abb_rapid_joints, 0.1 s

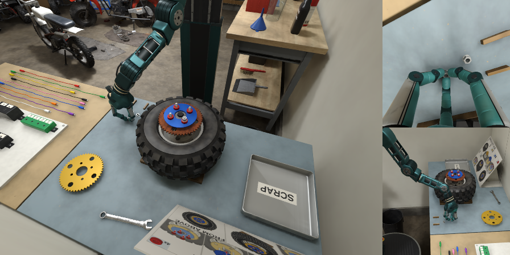R joints 24 24 45 -35 -40 -124, 483 -225 15, 0 0 -100, -51 86 0, 8, tips 0 -13 152, 11 6 152, -11 6 152. Torso joints 835. Base. Camera 964 174 615, -63 -13 -77, -22 98 1
MoveAbsJ [24.1,24.0,45.1,-34.7,-40.1,-123.8], vmax, fine, tool0;
g_MoveTo 8.5;
Set_thumb [0.0,-12.8,151.5];
Set_index [10.8,6.3,151.8];
Set_middle [-10.7,6.2,151.8];
Set_torso [834.9];
Set_base [0.0,0.0,0.0];

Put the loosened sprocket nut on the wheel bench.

MoveAbsJ [24.1,24.1,44.7,-34.9,-39.9,-123.6], vmax, fine, tool0;
g_MoveTo 0.0;
Set_thumb [0.0,-8.8,149.5];
Set_index [6.8,2.3,149.8];
Set_middle [-7.2,2.7,149.8];
Set_base [0.1,0.0,0.0];
